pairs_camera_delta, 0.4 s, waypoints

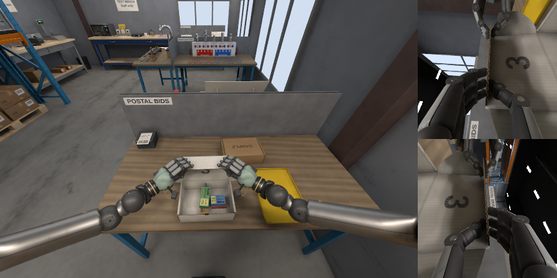R 63 107 641, -79 -42 44, 1 -73 -68, 0, tips 0 -8 144, 23 8 146, 0 7 146, -23 6 147. L -93 111 636, 74 -46 49, 0 73 68, 0, tips 0 8 144, 23 -8 147, 0 -7 147, -23 -6 146. Base. Camera 743, 0 -75 -66

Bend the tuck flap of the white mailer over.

R: position x=+0 y=-2 z=+0 rotation rx=-0.3 ry=+0.3 rz=-0.3 thumb thumb_x=+0 thumb_y=-1 thumb_z=+0 index index_x=+0 index_y=+1 index_z=+0 middle middle_x=+0 middle_y=+1 middle_z=+0 ring ring_x=+0 ring_y=+1 ring_z=+0 | L: position x=+0 y=-2 z=+1 rotation rx=-0.2 ry=-0.5 rz=-0.1 thumb thumb_x=+0 thumb_y=+1 thumb_z=+0 index index_x=+0 index_y=-1 index_z=+0 middle middle_x=+0 middle_y=-1 middle_z=+0 ring ring_x=+0 ring_y=-1 ring_z=+0 | base forward=-1 left=+0 turn_left=+0.0
